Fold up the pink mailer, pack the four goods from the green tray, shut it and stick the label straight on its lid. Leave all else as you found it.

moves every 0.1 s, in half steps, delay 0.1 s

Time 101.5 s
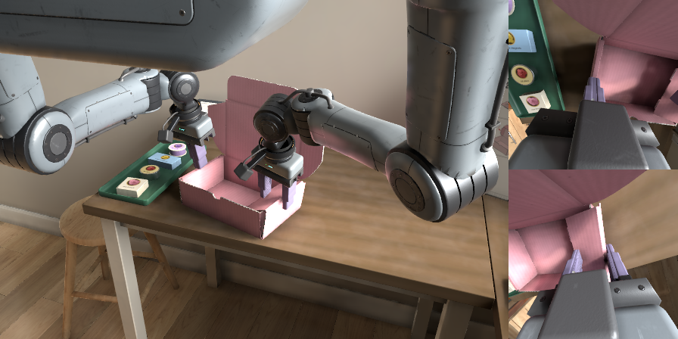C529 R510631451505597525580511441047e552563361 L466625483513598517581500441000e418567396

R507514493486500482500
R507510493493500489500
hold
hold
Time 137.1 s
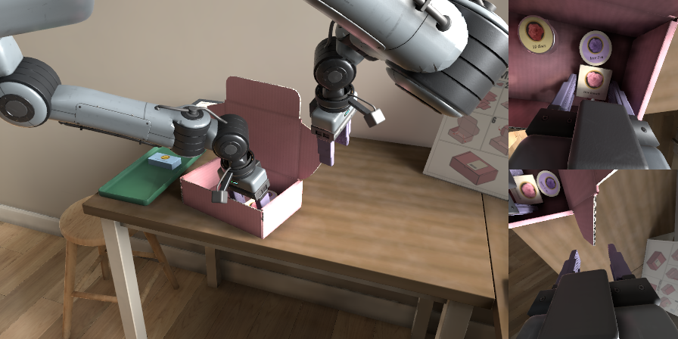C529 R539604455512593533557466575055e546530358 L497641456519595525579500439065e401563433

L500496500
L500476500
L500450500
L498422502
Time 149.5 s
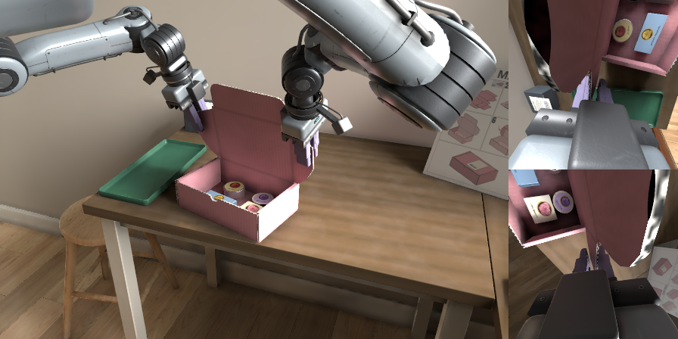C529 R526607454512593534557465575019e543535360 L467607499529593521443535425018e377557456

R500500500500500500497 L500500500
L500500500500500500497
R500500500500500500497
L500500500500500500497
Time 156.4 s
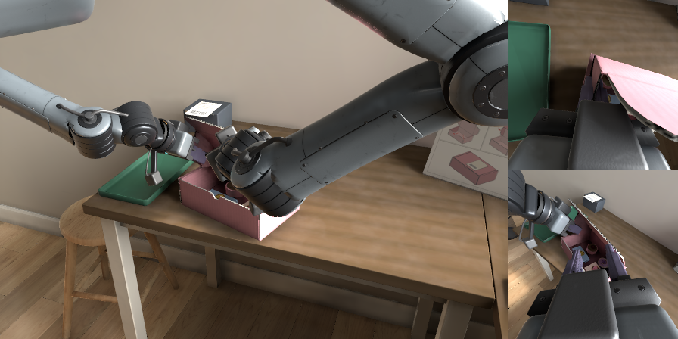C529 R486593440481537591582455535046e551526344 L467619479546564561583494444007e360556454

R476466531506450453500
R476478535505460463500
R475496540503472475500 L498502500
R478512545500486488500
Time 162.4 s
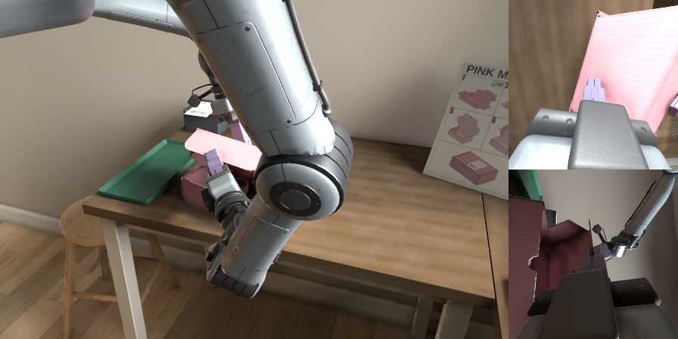C529 R476605456468469590469414459006e512560358 L493615480528594480453495412000e406528478

R503508506517502488500
R500504502
hold
L495510493
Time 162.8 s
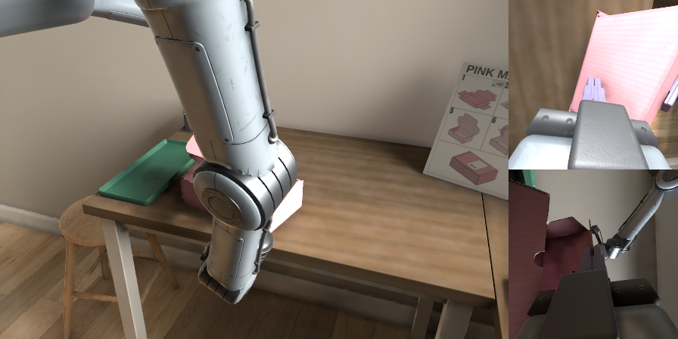C529 R477607456466463586462421452005e496565360 L493615480528594479452495412000e406528478

R500498502502500500525
R501492504495500505500 L495508493
R502488504484500514500e580482482 L497506494
R506486499475498521500e607466472 L499504496
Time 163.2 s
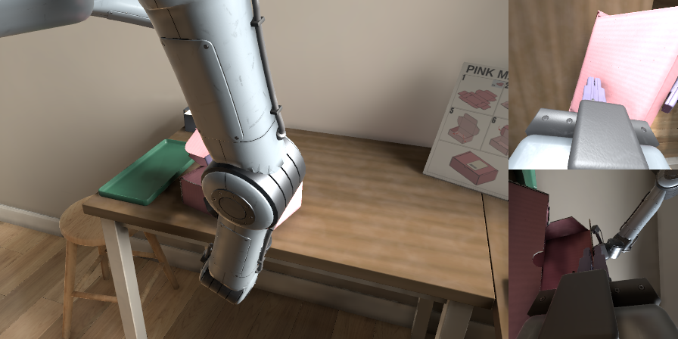C529 R477606456467465588464418454015e498564360 L493615480527594479452494412001e406528478

R503486496463496527500e615456469 L502498500
R503482494458496532526e609446470 L502498500
R501478494452496534500e597442473 L502498500
R500476488450498537500e587440471
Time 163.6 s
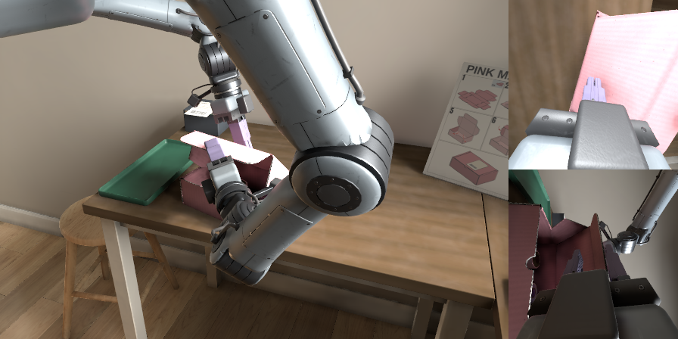C529 R477603456471484594485403479052e521556353 L493615480527594479452494412001e406528478

R507476473456498532500
R507476461461500527500
R508468465463508525500
R499460480462516521500
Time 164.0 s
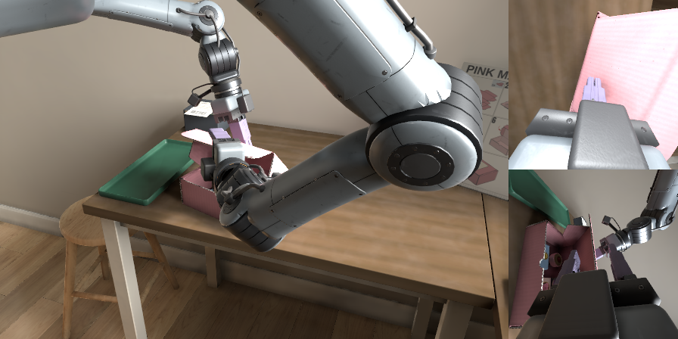C529 R479597450472510596508401512057e538543345 L493615480527594479453494412001e406528478

R487446512458526520500
R485444536460530515500e508490529
R500464550471522510500
R516492548483514506500
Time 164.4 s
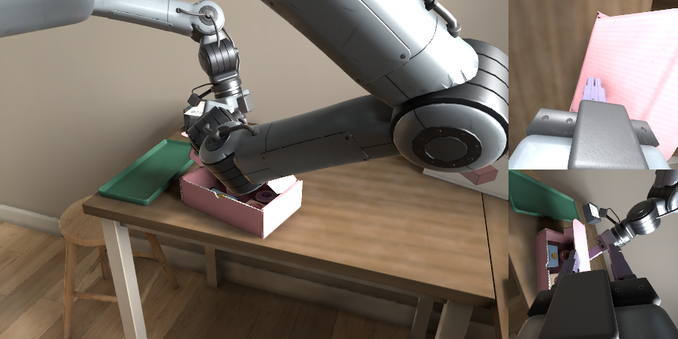C529 R477586453487534593526411537057e543538344 L493615480527594479453494412001e406528478

R512520527490506503500
R498534502 L504502501500500498500
R493536489 L517506508503504490500
R492534485498500502500 L535510518503506477500
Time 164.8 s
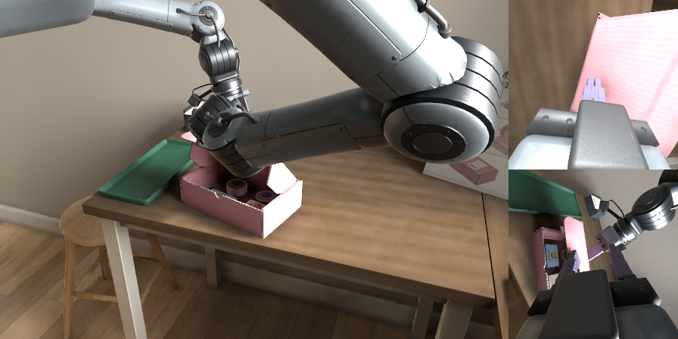C529 R478590458490540591529414541056e542538349 L494615480529594479452495412001e407528478

R492530487 L550518528504508467500
R493526491496500501500 L552530532506510467500
R495524491496500501500 L535554520505508477500
R495524493496500502500 L513564506
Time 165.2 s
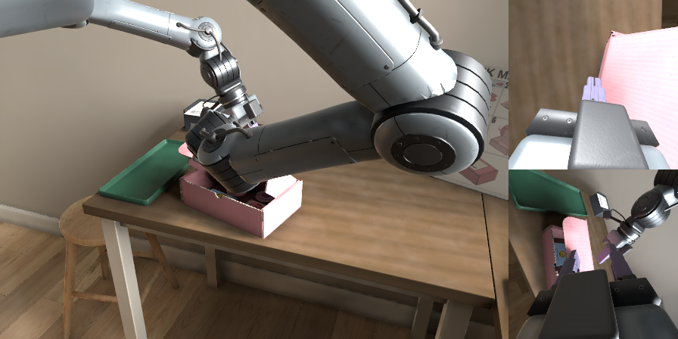C529 R477596455490541591531415542056e540541348 L504621486546586479447508416001e408530476

R497528494494500503500e497502506 L497548492
R500528498495500505500e499500508 L493526489
R502534502491500505500 L493510495
R502538504487500508500
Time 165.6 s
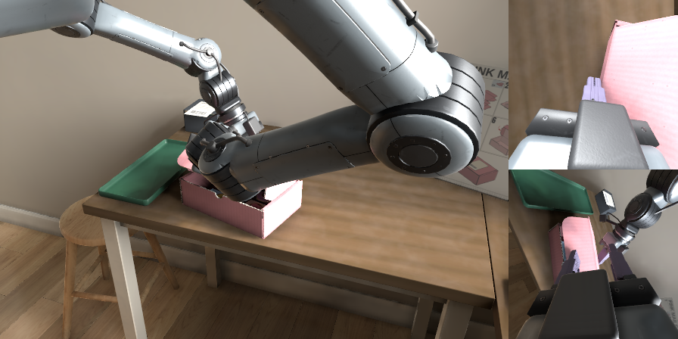C529 R476602454488544589533417545056e539541349 L504630485548585480446510416001e412534471

R507532511483500512500 L500502498
R512526517480500515500 L499502496
R517518522478500515500
R519512526476500515500 L498502496
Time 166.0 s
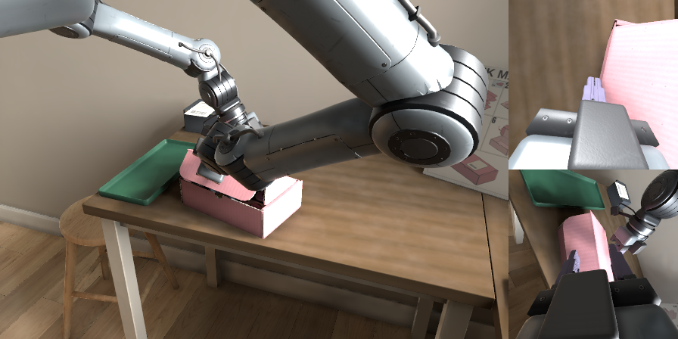C529 R477609456483555582541428556057e540540351 L503630485548585480446511416001e411534471

R522506529474500517500
R522502531474502517500 L497502494
R522498529476502517500
R517500526476500517500
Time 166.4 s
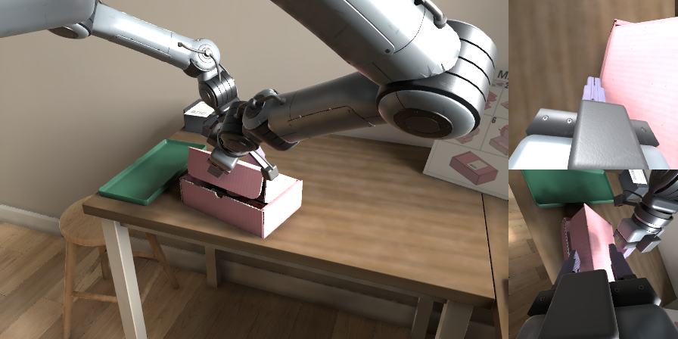C529 R481611461475567570550447569057e543535356 L503630485548585480447511416000e410534471

R515508520480500515500e503484536
R510516513485500510500
R502526502
R495530495
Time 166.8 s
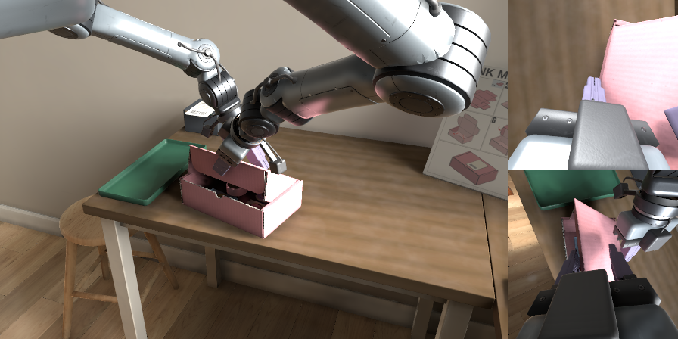C529 R483613464467573560554462575057e544532363 L503629485548585480446511416000e410534471

R493530491503500496500
R493524491507500495500
R493520491505500495497
R495516491502500498509
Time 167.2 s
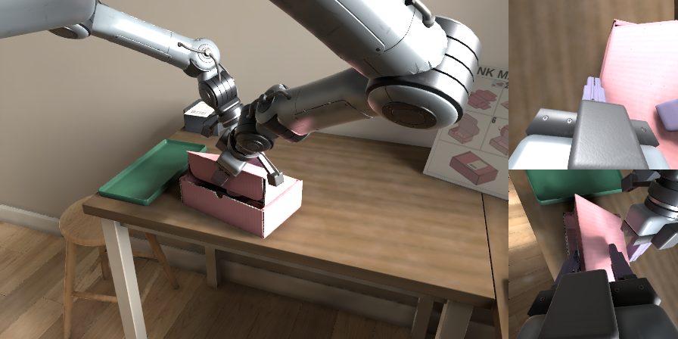C529 R482619463469572563553459574058e542535362 L503629485548585480446511416000e410534471

R495510495500500500500
hold
hold
R498504496498500500500
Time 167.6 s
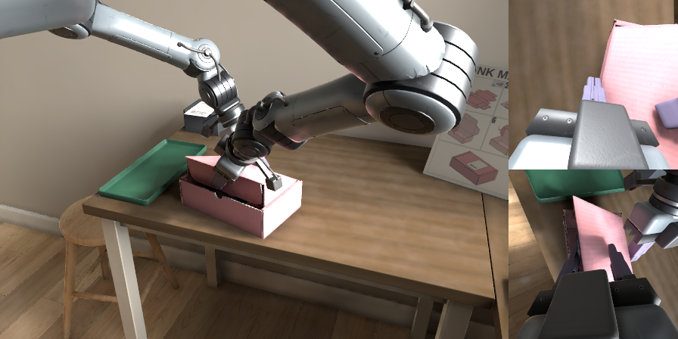C529 R482620462470571564553457573055e541537361 L503629484548585480446511416001e410534471

hold
hold
hold
hold
R498502498500500500533
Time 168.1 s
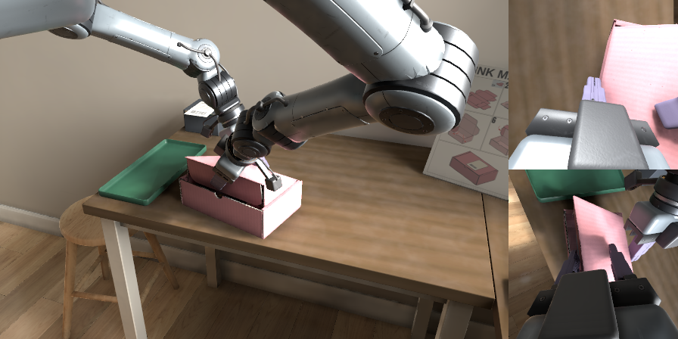C529 R482620462470571563553457573057e541537361 L503630484548585480446510416001e410534471

hold
hold
hold
R500494498 L498496502502498500500
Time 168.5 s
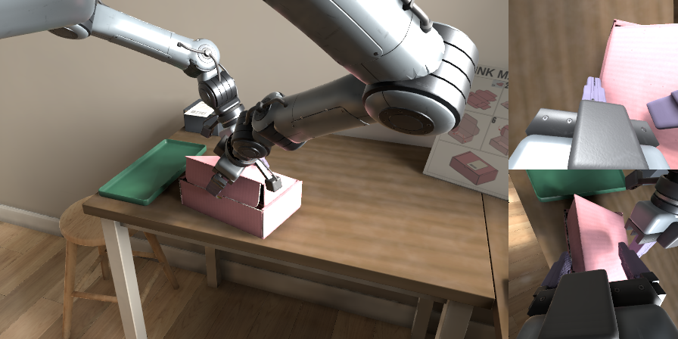C529 R482620462470571563553457573090e541537361 L503630484548585480446510416001e410534471

R501478494 L494484515506496501500
R505462489 L486466530513492506500
R508446485498504502500 L467444541526486511500
R511442478495510509460 L447436545538482513539
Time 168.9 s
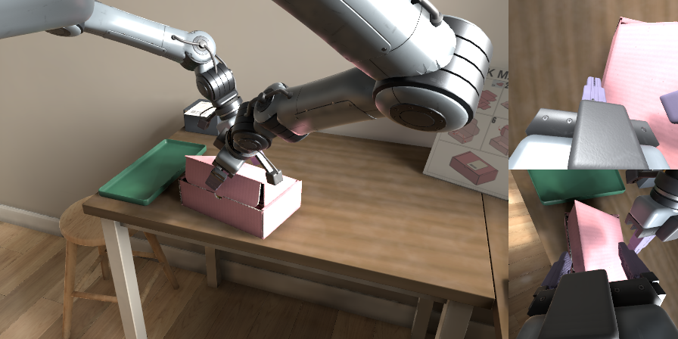C529 R482614460470571563554458573090e543535359 L501624489546588489450515415001e406534474

R515460476491524521460e520480467 L427456562541480509500
R523482475484538534460e512490464 L417478577543480503500
R523494477481546543460e505500461 L411494588544482498500
R523500477482548545460 L409500590546482496500
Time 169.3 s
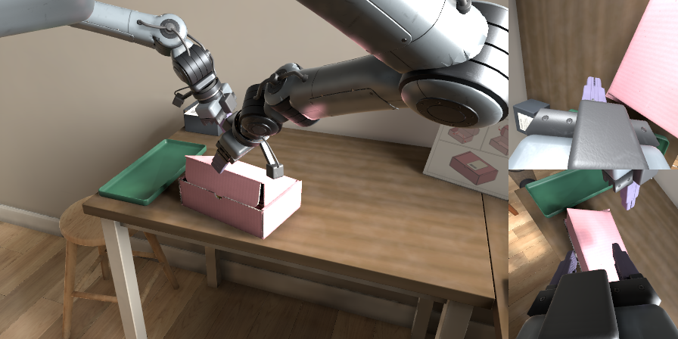C529 R486606456470571564571472564069e547531352 L487616501541589520460537416001e386531482

R525502477481550543460 L407502593546482496500
R527500476479550543460 L407500593546482496500
R527500478480550545460 L409500594548484496500
R527500478482550545468 L411502594546484496500
